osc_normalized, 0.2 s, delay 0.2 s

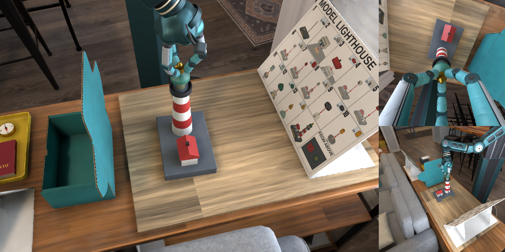R 157 -503 277, 0 0 -100, -97 -25 0, 16, tips 0 -16 152, 14 8 152, -15 9 152. Base. Camera 343 -1026 792, -18 57 -80, 96 29 -1

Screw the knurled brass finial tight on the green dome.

[0.001, 0.002, -0.006, 0.007, 0.001, -0.607, 1.00, 0.000, 0.022, -0.011, -0.022, -0.015, -0.015, 0.020, -0.011, -0.010, 0.000, 0.000, 0.000]
